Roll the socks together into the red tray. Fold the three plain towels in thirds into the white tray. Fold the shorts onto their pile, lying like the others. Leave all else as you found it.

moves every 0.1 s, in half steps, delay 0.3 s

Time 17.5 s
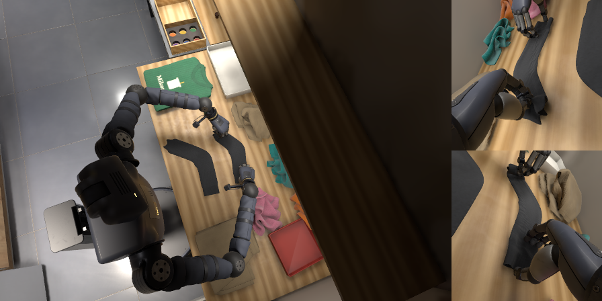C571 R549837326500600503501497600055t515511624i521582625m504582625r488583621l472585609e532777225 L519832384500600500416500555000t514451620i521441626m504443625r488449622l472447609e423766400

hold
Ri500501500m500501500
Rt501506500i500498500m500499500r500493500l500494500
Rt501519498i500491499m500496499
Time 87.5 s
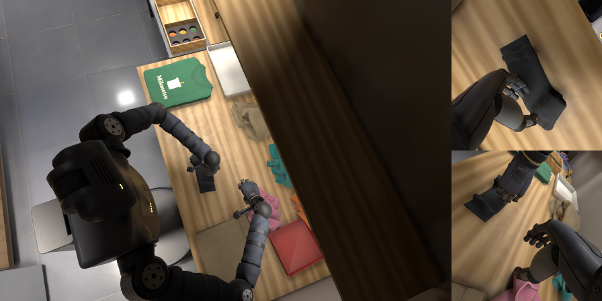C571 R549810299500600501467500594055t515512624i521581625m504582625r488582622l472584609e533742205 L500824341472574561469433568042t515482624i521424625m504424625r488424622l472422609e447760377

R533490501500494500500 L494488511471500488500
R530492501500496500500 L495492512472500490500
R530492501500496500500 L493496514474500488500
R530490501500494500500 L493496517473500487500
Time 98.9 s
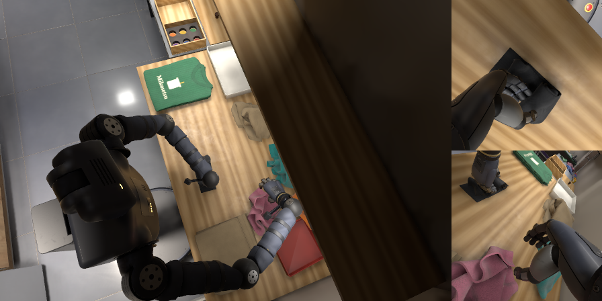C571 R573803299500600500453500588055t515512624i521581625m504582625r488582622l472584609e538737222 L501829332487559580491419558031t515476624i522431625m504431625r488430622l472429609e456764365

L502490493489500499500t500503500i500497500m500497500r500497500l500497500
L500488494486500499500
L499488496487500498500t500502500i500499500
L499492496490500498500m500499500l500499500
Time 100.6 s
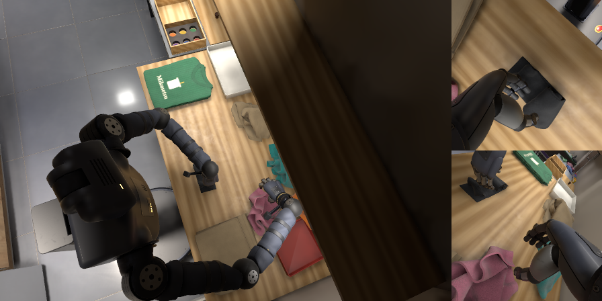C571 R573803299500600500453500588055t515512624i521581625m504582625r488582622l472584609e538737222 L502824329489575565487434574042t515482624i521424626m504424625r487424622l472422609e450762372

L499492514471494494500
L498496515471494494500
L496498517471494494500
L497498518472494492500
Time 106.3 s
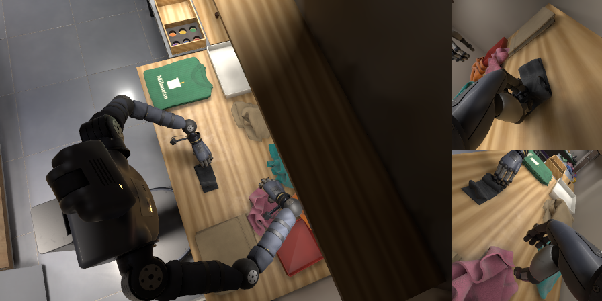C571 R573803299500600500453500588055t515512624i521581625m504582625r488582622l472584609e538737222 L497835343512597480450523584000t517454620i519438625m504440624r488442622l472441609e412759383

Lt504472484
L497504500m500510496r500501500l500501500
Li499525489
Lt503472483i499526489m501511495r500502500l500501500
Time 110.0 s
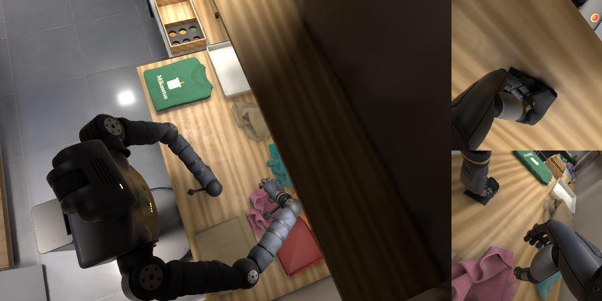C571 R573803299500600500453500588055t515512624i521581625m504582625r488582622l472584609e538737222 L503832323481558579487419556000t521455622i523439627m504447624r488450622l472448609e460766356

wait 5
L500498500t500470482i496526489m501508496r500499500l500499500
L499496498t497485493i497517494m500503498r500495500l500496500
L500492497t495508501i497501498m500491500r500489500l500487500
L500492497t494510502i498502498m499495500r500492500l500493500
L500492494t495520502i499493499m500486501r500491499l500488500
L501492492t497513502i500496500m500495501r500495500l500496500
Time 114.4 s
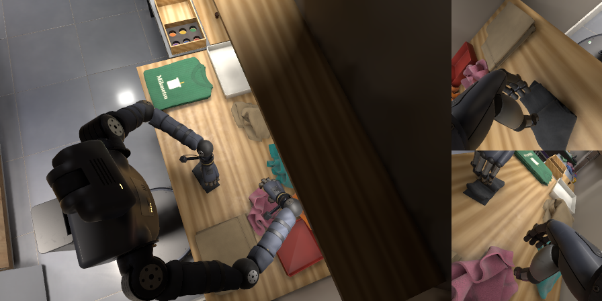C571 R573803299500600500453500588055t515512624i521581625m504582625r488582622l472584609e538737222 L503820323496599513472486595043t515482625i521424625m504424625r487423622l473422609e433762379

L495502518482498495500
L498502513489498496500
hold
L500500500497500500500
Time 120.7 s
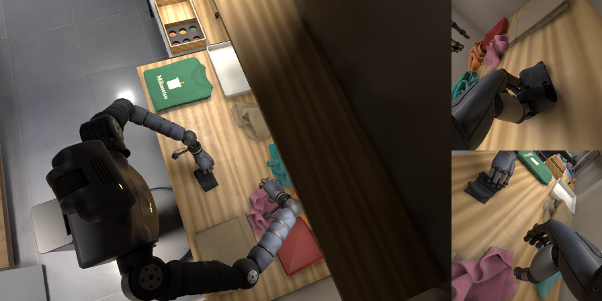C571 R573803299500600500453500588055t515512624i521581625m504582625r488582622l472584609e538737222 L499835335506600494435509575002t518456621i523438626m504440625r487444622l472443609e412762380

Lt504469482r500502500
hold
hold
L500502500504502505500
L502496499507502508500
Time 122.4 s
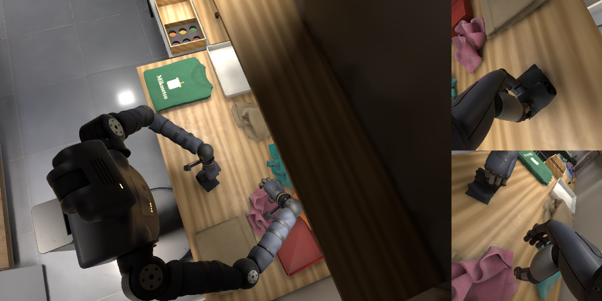C571 R573803299500600500453500588055t515512624i521581625m504582625r488582622l472584609e538737222 L502826329478593528445464576001t518456622i517438626m504441625r487446622l472445609e434765375

L515510474527510516500
L514512477529510515500
L511514479529508515500
L510514481527506516500r500501500
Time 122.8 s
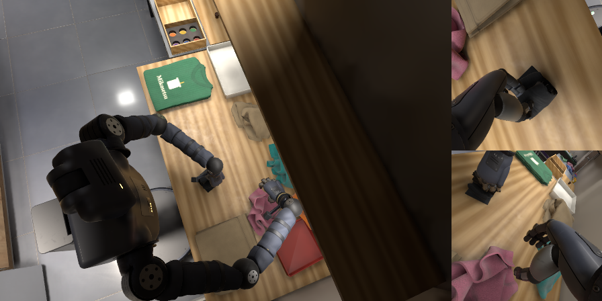C571 R573803299500600500453500588055t515512624i521581625m504582625r488582622l472584609e538737222 L505826325469583547456444570001t518456622i517439626m504441625r487446621l472445609e448767366

L508514482523504514500
L510512484518502508500
L508510488511502504500i502526489
L505506490
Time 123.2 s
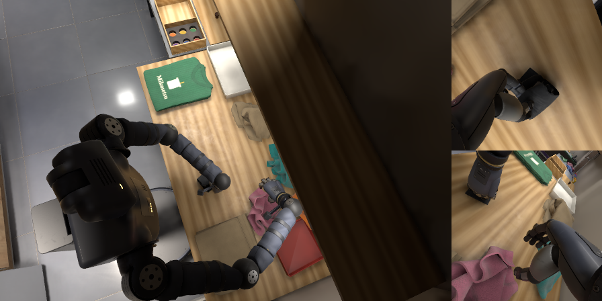C571 R573803299500600500453500588055t515512624i521581625m504582625r488582622l472584609e538737222 L508828320462565566469424557001t518456622i517439626m504441625r487447622l472445609e460767354

L502504496
Lt501467480l501501500
hold
hold
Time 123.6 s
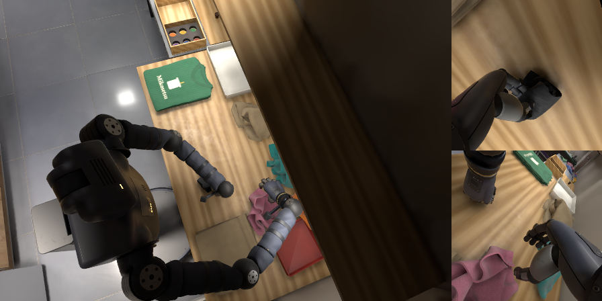C571 R573803299500600500453500588055t515512624i521581625m504582625r488582622l472584609e538737222 L510830318461559571472419552001t520456622i523439626m504441625r487447622l472445609e465766347

Lm501512494r500501500
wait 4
L502500499501500502500
L503500495
L503502492501500502500
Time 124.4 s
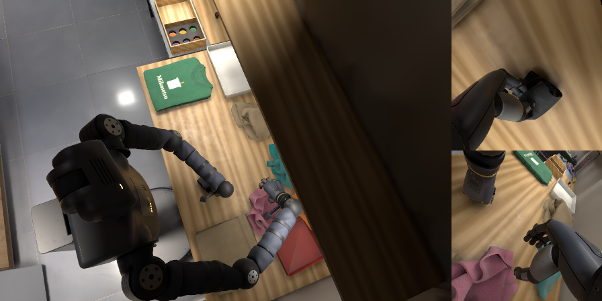C571 R573803299500600500453500588055t515512624i521581625m504582625r488582622l472584609e538737222 L510830318461559571472419552001t521456622i523439626m505442625r487447622l473446609e465766347

L504504489503502500500
L505502488503502500500
L505502488503502503500
L505502490
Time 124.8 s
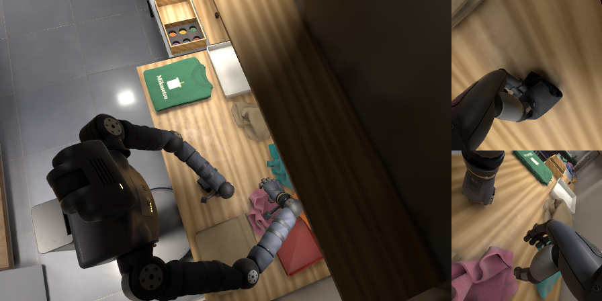C571 R573803299500600500453500588055t515512624i521581625m504582625r488582622l472584609e538737222 L510830317461558571473419551001t521456622i523439626m505441625r487447622l473446609e466766346

L502502493
L500502497502500499500
hold
hold
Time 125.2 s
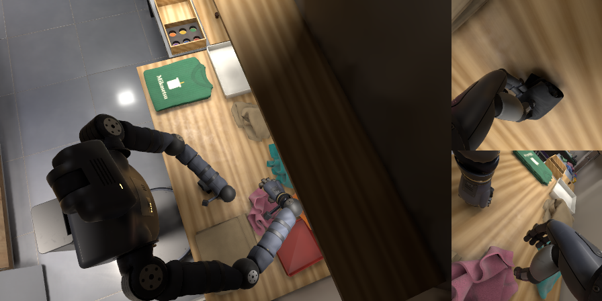C571 R573803299500600500453500588055t515512624i521581625m504582625r488582622l472584609e538737222 L511831315461556573475417550001t521456622i523439626m505441625r487447622l473446609e468765343

hold
L500498500t500469482i496525489m499511495
L500494497t497483492i497516494m499506497r500497500l499496500
L500492497t495505500i497502498m499497499r500491500l498489500
L502492496t494511502i498500499m500497500l500492500
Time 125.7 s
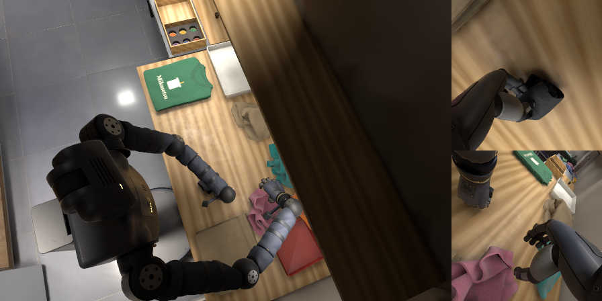C571 R573803299500600500453500588055t515512624i521581625m504582625r488582622l472584609e538737222 L511831314461556573474417550001t521456622i523439626m505441625r487447622l473446609e468766342

L502492493t495519502i499492499m501490500r500488500l501488500
L503492492t496513502i500495500m501495501r500495500l501496500
L505494490t498511500i500492500m500493500r500492500l500492500
L505494490t500503500i500497500m500497500r500496500l500496500
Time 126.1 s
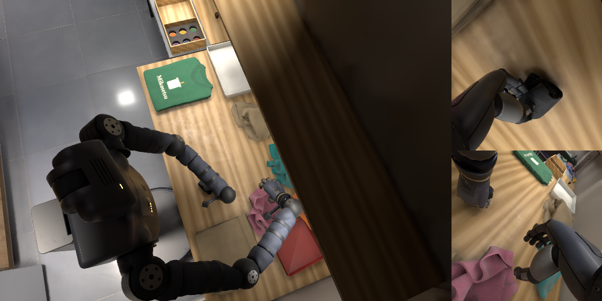C571 R573803299500600500453500588055t515512624i521581625m504582625r488582622l472584609e538737222 L511830314461556573474417550008t517462623i521439625m504439625r487440622l472438609e469765342

L505494488t501502500i500496500m500496500r500495500l500494500
L505494490t501502500i500496500m500496500r500496500l500496500
L503494492497500500500i500497500
L503492492496500498500t500503500i500497500m500497500r500497500l500497500
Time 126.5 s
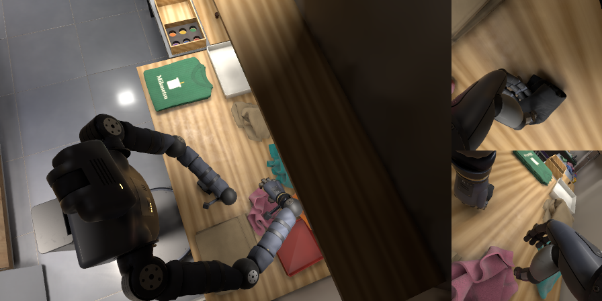C571 R573803299500600500453500588055t515512624i521581625m504582625r488582622l472584609e538737222 L512828312461556573474417550031t514477624i521431625m504431625r487431622l472429610e470765341

L503490492490500495500
L503488495486500493500t500503500i500498500m500498500r501498500l500498500
L502490496486500493500
L500490497486500493500r500499500l500499500
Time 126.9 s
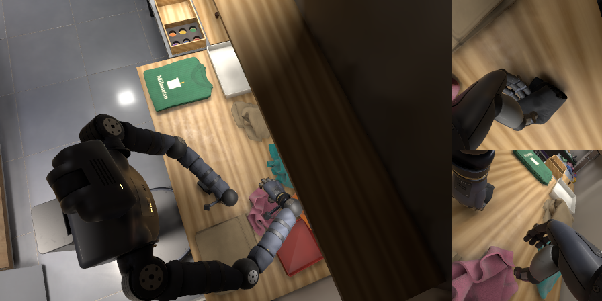C571 R573803299500600500453500588055t515512624i521581625m504582625r488582622l472584609e538737222 L513827310462557572474418551037t515479624i521427625m504427625r487427622l472425610e470765340

L500492497489500494500
L502494499492500497500
L502496499496500498500
hold
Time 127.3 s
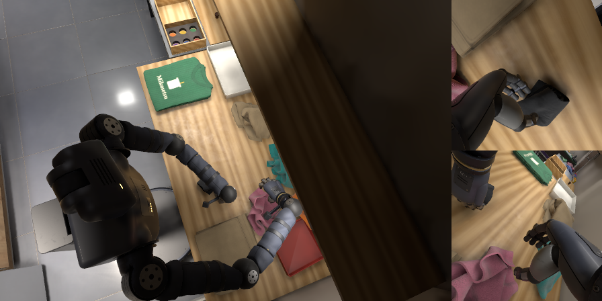C571 R573803299500600500453500588055t515512624i521581625m504582625r488582622l472584609e538737222 L514825308465566566470425559041t515481624i521425625m504425625r488425622l472423610e468765344

hold
hold
L498496501496500498500
L498492501490500495500i500499500m500499500r500499500l500499500
L498488504485498492500
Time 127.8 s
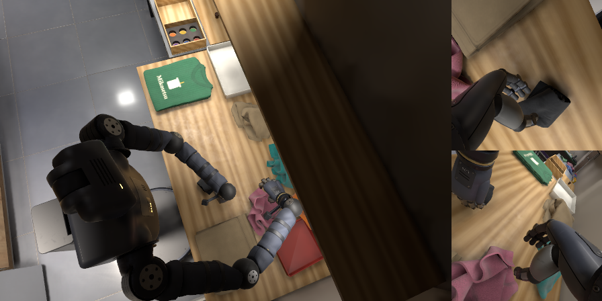C571 R573803299500600500453500588055t515512624i521581625m504582625r488582622l472584609e538737222 L514824308466569564468428562041t515482624i521425625m504425625r487425622l472423610e467766345

L497484505481498490500t500501500
L495484507477498489500
L495484510474498488500
L494486511473498487500
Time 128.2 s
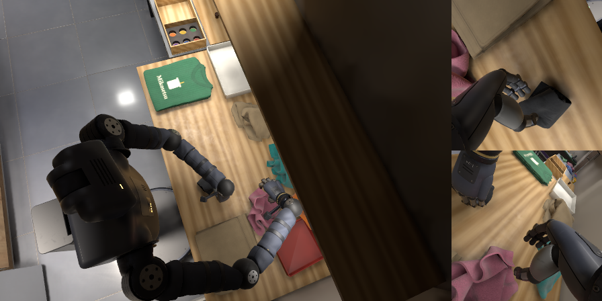C571 R573803299500600500453500588055t515512624i521581625m504582625r488582622l472584609e538737222 L514823309469576558465435567042t515482624i521424625m504424625r487424622l472422610e464766348

L492488512474498485500
L493492514474498485500
L493496514474498485500
L490498516473498487500
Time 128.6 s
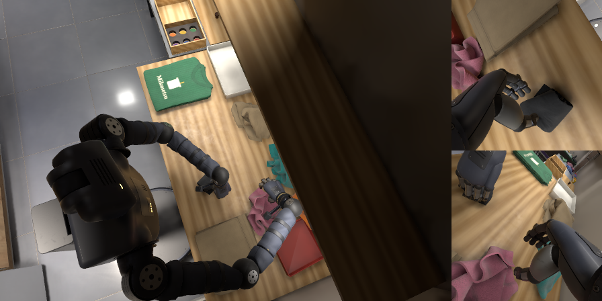C571 R573803299500600500453500588055t515512624i521581625m504582625r488582622l472584609e538737222 L514820310475587544459450576043t515482624i521424625m504424625r487424622l472422610e456768357

L490498519473498487500
L489498523474498485500
L487500525474498485500
L484502527474498485500
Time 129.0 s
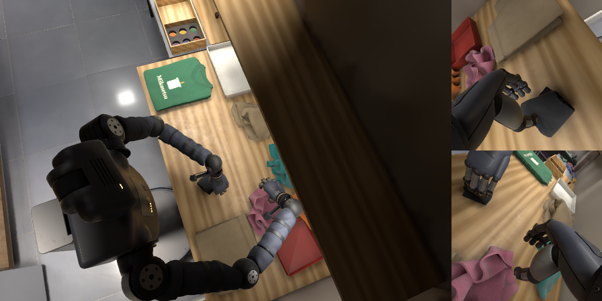C571 R573803299500600500453500588055t515512624i521581625m504582625r488582622l472584609e538737222 L512819312486596523453473584043t515482624i521424625m504424625r487424622l472422610e445769365

L484502530474498485500
L485500529475500487500
L487502527479500489500
L490502522484498490500
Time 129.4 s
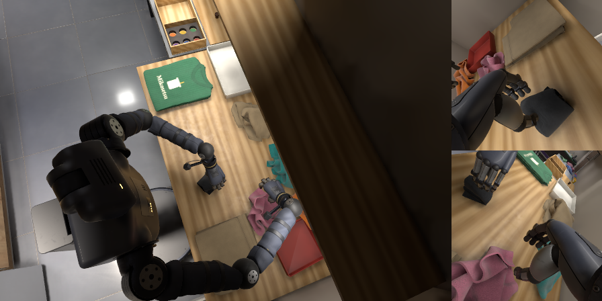C571 R573803299500600500453500588055t515512624i521581625m504582625r488582622l472584609e538737222 L510819317497600503450496586043t515482624i521424625m504424625r487424622l472422610e432768372

L492502515489498494500
hold
hold
hold
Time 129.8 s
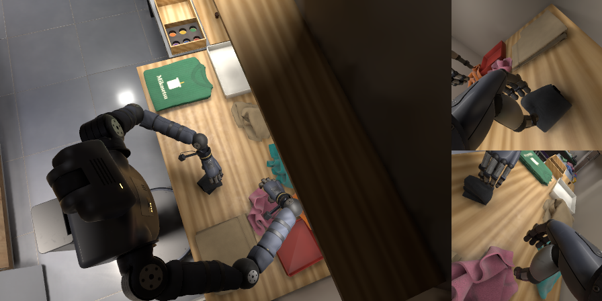C571 R573803299500600500453500588055t515512624i521581625m504582625r488582622l472584609e538737222 L507819322506599489449512585043t515482624i521424625m504424625r487424622l472422610e422765376

L500500500
Rt500499500i500502500m500501500r500501500l500501500 L498500501i500499500m500499500r500499500l500499500
R491500502 L496494511500496500500
R481500503500498500500t500497500i500503500m500503500r500504500l500503500 L494490524500488500500t500502500i500498500m500499500r500498500l500498500
R466500503t500497500i500503500m500503500e501498480 L487482540501480502500i500499500m500499500
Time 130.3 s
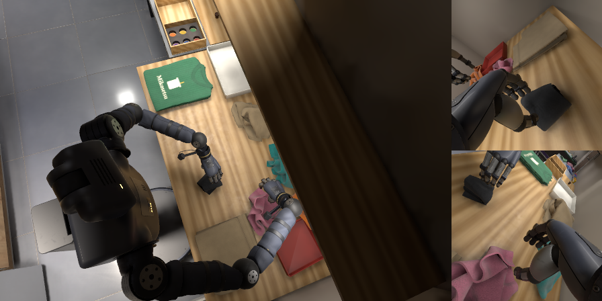C571 R573803299500600500453500588055t515512624i521581625m504582625r488582622l472584609e538737222 L507820322506599488449513585043t515482624i521424625m504424625r487424622l472422610e421765377

R454500508500496500500t500496500i500503500m500504500r500503500l500503500 L485476553503476503500i500498500m500498500r500498500l500498500
R445502511500494500500t500495500i500504500m500505500r500504500l500504499 L484474564504472502500i500499500
R438506511500494500500m500503500r500503500l500503499 L483474568503468503500t501502500i500499500
R437508513500494500500t500495500i500505500m500505500r500505500l500504498 L482474571503468503500i500499500
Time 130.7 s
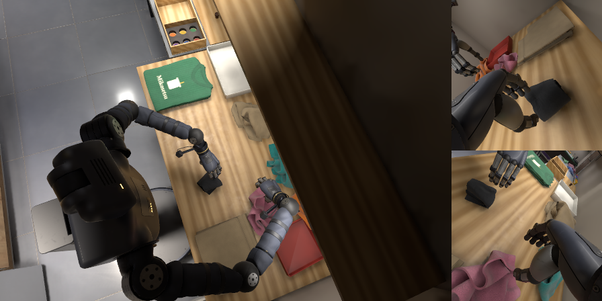C571 R570803300500600500453500588060t515509624i521585625m504584625r487586622l472588609e538737219 L506818327507599489443513581046t514484624i521423625m504423625r487422622l472420610e417763379

R435508514500494500500m500503500 L484474570503470503500
R435508514500494500500t501494500i500506500m500506500r500506500l500506498 L485476568501470502500
R432508517500492500500t501497500i500503500m500503500r500503500 L487478567501470502500
R428510518501490502500t500493500i500506500m500507500r500506500l499507497 L487480567501472502500
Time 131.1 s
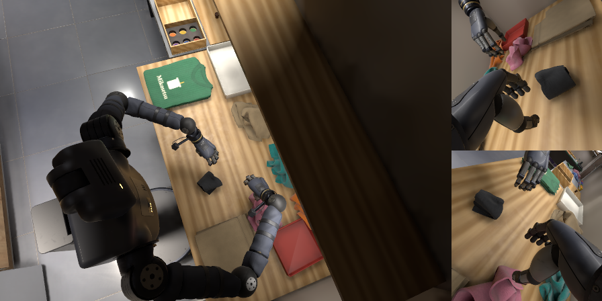C571 R555804303500600500448500586071t514504624i521590625m504590625r487591622l473590609e537739215 L501811344507600493424509564049t515485624i521421625m504421625r487421622l472419610e407756385

R425512520501490502500t500496500i500503500m500504500r500504500e494510505 L488480569500472500500
R422516520500488500500t500493500i500507500m500507500r500507500l499507497e496510511 L488480569500472500500
R419518523500488500500t500497500i500504500m500504500r500504500l500505497e493514517 L490480567500472500500
R419522523500488500500t500494499i500506499m500506500r500506500l500507496 L490482565500474500500
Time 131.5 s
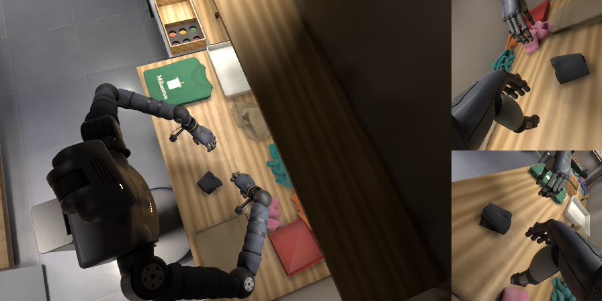C571 R540807306500600500443500582084t515497624i521597625m504597625r487597622l473595607e535742214 L498806359507600495412508546050t515486624i521421625m504421625r487421622l472419610e399749389

R423522522500488500500 L491484563501474502500
R429526522500490500500t500496499i500504499m500504500r500504500l499506497 L493488562501474502500
R435530523500492500500 L496492559502476499500
R446538518500494500500 L499496551502478499500
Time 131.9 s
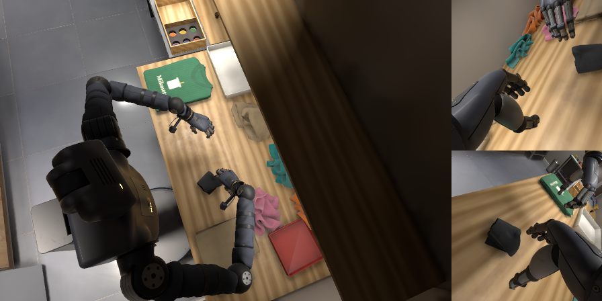C571 R523811311500600500436500577096t515490624i521603625m504603625r487604622l473599605e533745217 L496802373508600497404508527050t515486624i521421625m504421625r487421622l472419610e393741392

R458542513501494502500 L501500541500482500500
R471538509 L501500528501488502500
R481528506500498500500 L503500519501492502500
R491514502 L502500509500494500500
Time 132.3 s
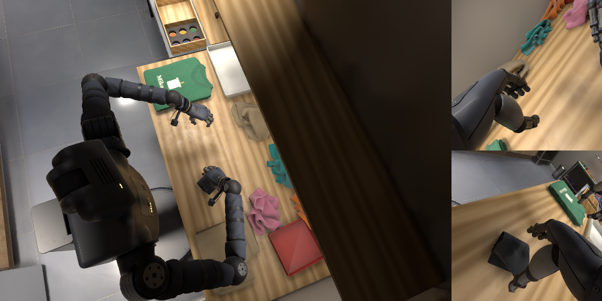C571 R510818315501600500432500573096t515488623i521606624m504606625r487607622l472604602e530750222 L495801385509600499401509510050t515486624i521421625m504421625r487421622l472419610e390737393

R497504500
hold
R500500500
hold
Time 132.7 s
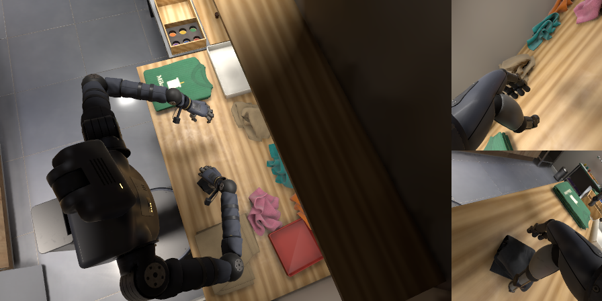C571 R506823316500600500430500572096t515488623i521606624m504606625r487607622l472605602e527753225 L495801389508600499400508504050t515486624i521421625m504421625r487421622l472419610e390738393

R500504500
R500510500
R500516500
R501522502
R503526500501498502500
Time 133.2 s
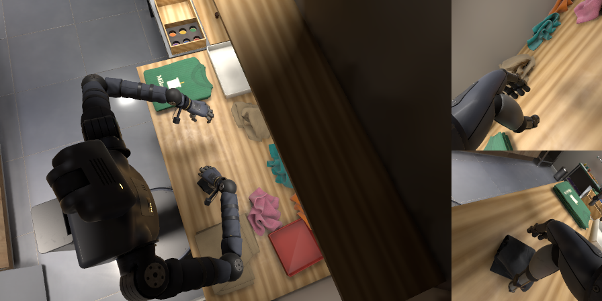C571 R506824316500600500431500572096t515488623i521606624m504606625r487607622l472605602e527753225 L495801389508600499400508504050t515486624i521421625m504421625r487421622l472419610e390738392

R503528500
R501530502
R500530500
R500528500
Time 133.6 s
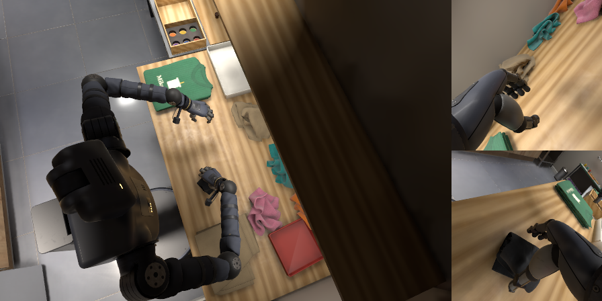C571 R507829316499600501430499571096t515488623i521606624m504606625r487607622l472605602e525755226 L495801389508600499400508504050t515486624i521421625m504421625r487421622l472419610e390738392

R501524502503498500500e495506507
R501518502
R502512499500500500500
R500506500
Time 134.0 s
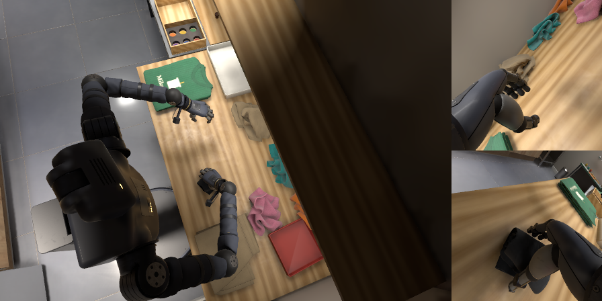C571 R507835316499600501430499571096t515488623i521606624m504606625r487607622l472605602e523758228 L495801389508600499400508504050t515486624i521421625m504421625r487421622l472419610e390738392

hold
hold
hold
hold
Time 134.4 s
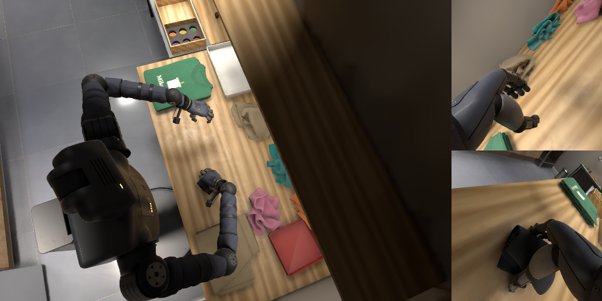C571 R507837316499600501429498571096t515488623i521606624m504606625r487607622l472605602e522758229 L495801389508600499400508504050t515486624i521421625m504421625r487421622l472419610e390738393

R500502500
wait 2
R500502500t500504501i500496501m500499500r500497500l500498501
Rt500509502i500493502m500498500
Rt500505501i500496501m500495500r500496500l500497502
Rt500504501i500498501m500499500r500494500l500496503
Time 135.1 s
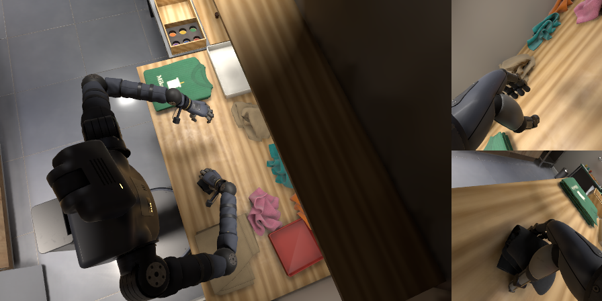C571 R507838317499600501430498571096t515488623i521606624m504606625r487606622l472604602e522758229 L495801389508600499400508504050t515486624i521421625m504421625r487421622l472419610e390738393

Rt500507502i500496501m500499500
R500502500t501513503i500492502m500498501r500496500l500497502
Rt501513502
R499502498i500495500
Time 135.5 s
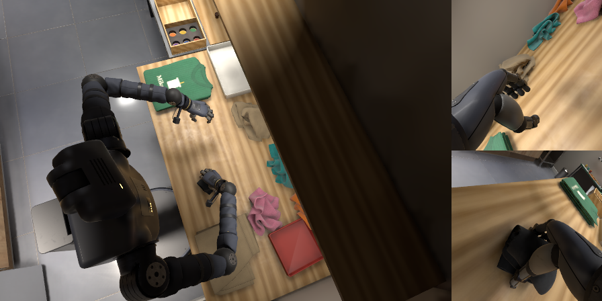C571 R507838317499600501430498571092t515494625i521601626m504603625r487600622l472600605e522759229 L495801389508600499400508504050t515486624i521421625m504421625r487421622l472419610e390738393

Rt500508501m500499500
Rt500507501m500499500
Rt501508501i500499500r500499500l500499501
R499502498
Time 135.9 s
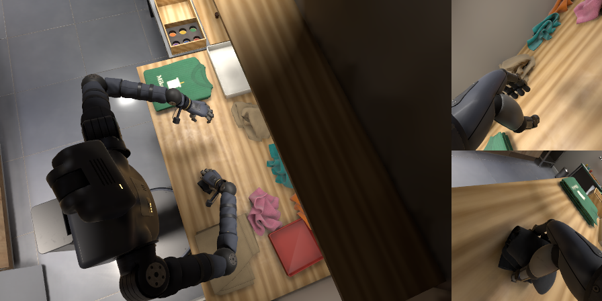C571 R507838316500600501430499571079t515502626i521592627m504601626r487597622l472598606e522758229 L495801389508600499400508504050t515486624i521421625m504421625r487421622l472419610e390738392

Rm500499500
Rt500506500
Rr500499500
Rm500499500
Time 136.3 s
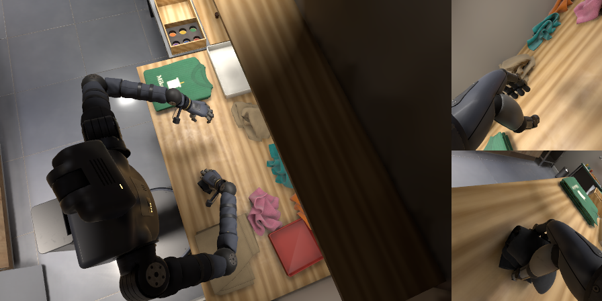C571 R507837316500600501430499571076t515505627i521591627m504600626r487597622l472596607e522758229 L495801389508600499400508504050t515486624i521421625m504421625r487421622l472419610e390738392

Rt500506500i500499500r500499500l500501500
Rm500499500r500499500
Ri500498500
Rm500499500r500499500
Rt501505500r500499500l500499500
Rm500498500
Rt501505500i500499500r500499500
Rr500498500l500500501
Rt500505499i500498499
Rm500499499l500498501
Rt500506499i500498499m500498499r500498500l500498501
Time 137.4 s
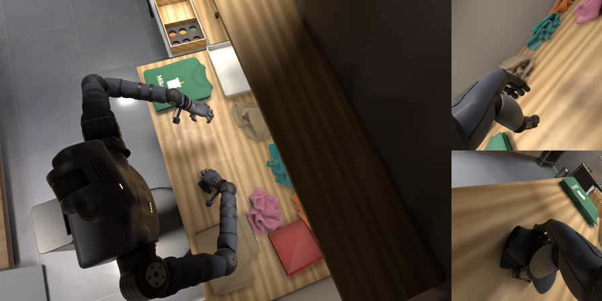C571 R507837316500600501430499571070t515508626i521589627m504597626r488595622l472595607e522758229 L495801389508600499400508504050t515486624i521421625m504421625r487421622l472419610e390738393

Rt501508499i500496500m500495499r500495500l500497501
Rt501509499i500494500m500494500r500494500l500496501
Rt501510499i500492500m500493500r500493500l500494501
Rt501510498i500492499m500493500r500492500l500493500
